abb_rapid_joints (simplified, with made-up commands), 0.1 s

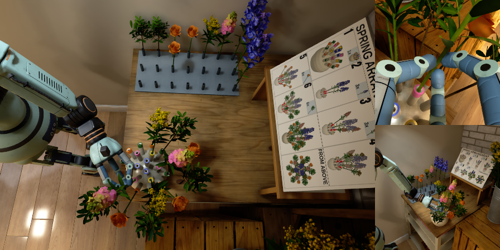R joints 12 9 135 55 -51 92, 435 -262 213, 54 -77 -34, -83 -42 -37, 10, tips 0 -10 145, 12 6 146, -14 8 147. Torso joints 204. Base. Camera 589 -324 955, 4 32 -95, 100 1 4
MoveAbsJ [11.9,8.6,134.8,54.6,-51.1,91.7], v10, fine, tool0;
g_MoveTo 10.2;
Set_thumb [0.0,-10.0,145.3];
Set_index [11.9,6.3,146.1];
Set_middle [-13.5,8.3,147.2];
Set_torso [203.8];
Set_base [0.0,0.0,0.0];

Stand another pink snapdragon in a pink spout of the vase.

MoveAbsJ [11.6,9.4,134.7,54.5,-51.7,92.3], v40, fine, tool0;
g_MoveTo 0.0;
Set_thumb [0.0,-4.7,142.2];
Set_index [9.9,0.9,144.0];
Set_middle [-13.5,5.3,146.7];
Set_base [0.0,-0.1,0.0];
